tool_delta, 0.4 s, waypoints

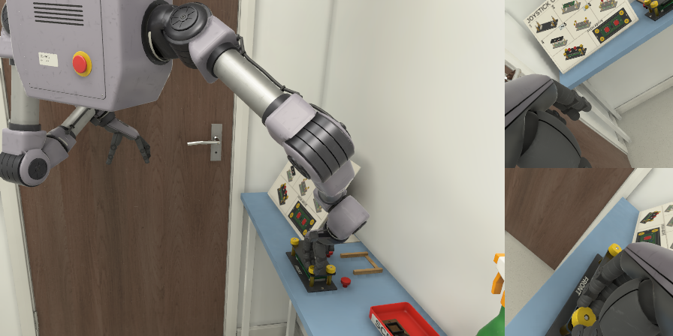R 198 618 976, -1 100 -1, -32 1 95, 17, tips 14 31 124, 22 62 125, 5 63 125, -12 43 56, -28 40 51. L -373 465 1307, 0 100 0, -94 0 -34, 96, tips 15 12 123, 26 -105 124, 5 -106 125, -16 -106 122, -40 -102 103. Base. Camera 1484, 2 34 94, 100 -6 0

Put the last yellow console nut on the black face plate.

R501500500499499557486t502518494i499490497m500491497r500500500l500499501 L501500500 B500500500
